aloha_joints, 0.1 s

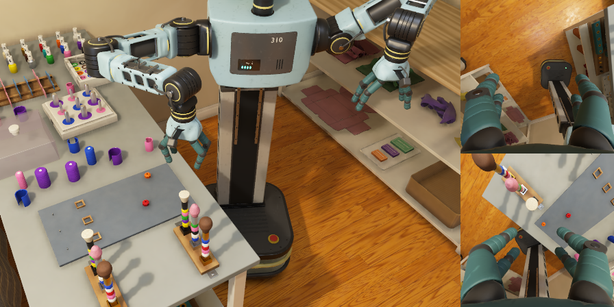R joints 102 58 -89 106 100 -99 160, 456 -246 255, 0 0 -100, -36 -93 0, 59, tips 18 -38 131, 19 38 131, -19 38 131, -19 -38 131. L joints -9 130 30 112 -47 89 -54, 385 277 361, 0 0 -100, 0 -100 0, 112, tips 19 66 131, 19 -66 131, -19 -66 131, -19 66 131. Torso joints 698. Base. Camera 1333 -246 1076, -73 10 -68, 10 99 4
[-0.156, 2.266, 0.523, 1.953, -0.825, 1.561, -0.947, 1.00, 0.019, 0.066, 0.131, 0.019, -0.066, 0.131, -0.019, -0.066, 0.131, -0.019, 0.066, 0.131, 1.787, 1.014, -1.550, 1.854, 1.737, -1.729, 2.792, 0.53, 0.018, -0.038, 0.131, 0.019, 0.038, 0.131, -0.019, 0.038, 0.131, -0.019, -0.038, 0.131, 0.698, 0.000, 0.000, 0.000]

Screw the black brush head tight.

[-0.158, 2.267, 0.523, 1.951, -0.825, 1.560, -0.948, 1.00, 0.019, 0.066, 0.131, 0.019, -0.066, 0.131, -0.019, -0.066, 0.131, -0.019, 0.066, 0.131, 1.807, 1.075, -1.522, 1.965, 1.780, -1.762, 2.851, 0.54, 0.018, -0.038, 0.131, 0.019, 0.038, 0.131, -0.019, 0.038, 0.130, -0.019, -0.038, 0.131, 0.698, 0.000, 0.000, 0.000]
